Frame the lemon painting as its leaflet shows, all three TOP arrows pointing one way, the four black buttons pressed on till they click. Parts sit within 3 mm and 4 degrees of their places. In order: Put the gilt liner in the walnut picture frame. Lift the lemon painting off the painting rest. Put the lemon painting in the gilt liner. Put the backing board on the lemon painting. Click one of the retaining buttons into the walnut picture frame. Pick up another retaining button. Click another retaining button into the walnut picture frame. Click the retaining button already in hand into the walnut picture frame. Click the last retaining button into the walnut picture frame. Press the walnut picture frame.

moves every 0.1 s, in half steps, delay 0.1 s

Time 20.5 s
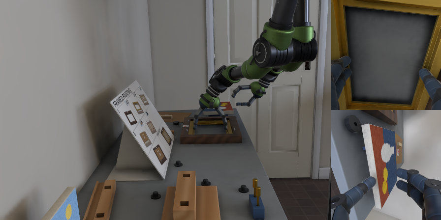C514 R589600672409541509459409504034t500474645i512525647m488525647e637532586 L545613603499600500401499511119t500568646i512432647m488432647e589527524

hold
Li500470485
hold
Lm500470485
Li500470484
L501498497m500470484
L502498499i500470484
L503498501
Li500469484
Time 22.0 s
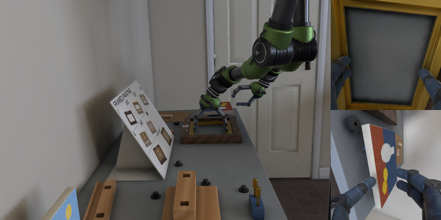C514 R589600672409541509459409504034t500474645i512525647m488525647e637532586 L545614603499600500401499512118t500567645i512432646m488432646e589527525

Lt500462500i500531503m500530503
Lt500471496i500525499m500525499
Lt500521497i500488496m500488496
Lm500481497
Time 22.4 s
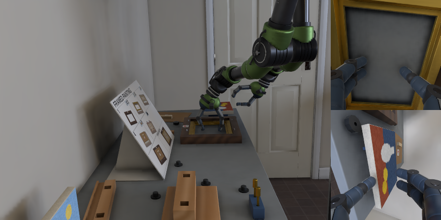C514 R589600672409541509459409504034t500474645i512525647m488525647e637532586 L545614603499600500401499512050t500529647i512462650m488461650e589527525

Lm500480498
hold
L501496497
L501478497
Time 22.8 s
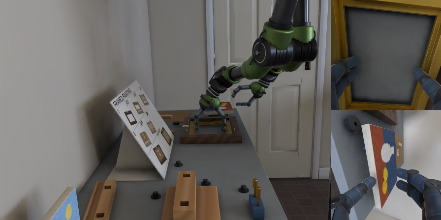C514 R589600672409541509459409504034t500474645i512525647m488525647e637532586 L545614604499600500401499512097t500558646i512443646m488443647e589527525

L501458497500498500500t500501500
L498438497500488500500
L497432495500478500500
L494434497500460500500
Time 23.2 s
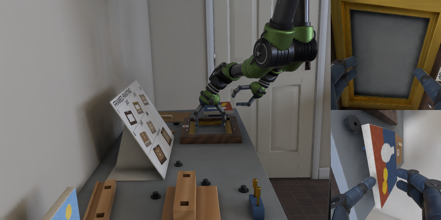C514 R589600672409541509459409504034t500474645i512525647m488525647e637532586 L545608603499600500400499510099t500559645i512443646m488442647e589528523

L491444496500444500500
L487454498500430500500
L484464495498422501500
L484472495497418499500
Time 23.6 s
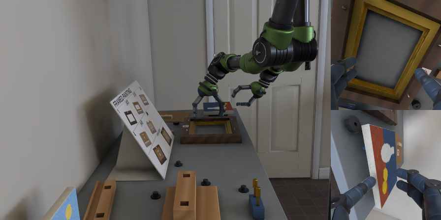C514 R589600672409541509459409504034t500474645i512525647m488525647e637532586 L543598603499600501402499481099t500559645i512443646m488442647e588526526

L483476494497416499500
L484480493500416500500
L484482493500416500500
L485486494500418500500
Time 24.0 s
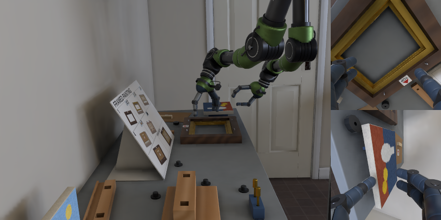C514 R589600672409541509459409504034t500474645i512525647m488525647e637532586 L540594603499600500423499436099t500559645i512443646m488442647e584522534

L484488495500418500500
L483490494509426500500
L484494493522434499500
L485496490533436502500
